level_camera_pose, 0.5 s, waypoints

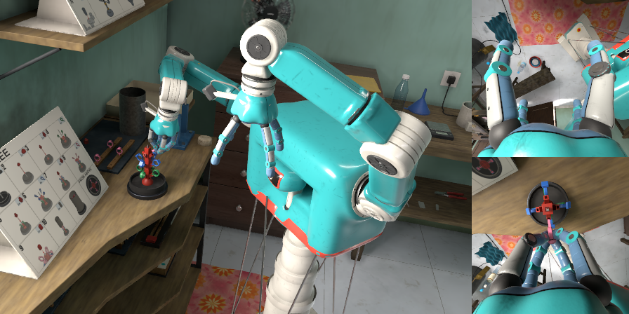R -163 692 1223, -18 97 14, 96 14 22, 2, tips 0 -6 124, 9 0 123, 0 9 124, -7 0 124. L 69 419 759, 0 100 0, -52 0 86, 126, tips 0 73 123, 73 0 123, 0 -73 123, -73 0 123. Base. Camera 1679, 5 49 87, 99 -10 0
R459673556482597514596514522002t500500500i500500500m500500500r500500500 L517605440500600500448500586126t500500500i500500500m500500500r500500500 B500500500

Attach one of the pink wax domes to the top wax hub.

R460674556485598513597512522000t500507497i494498497m502492496r509500495
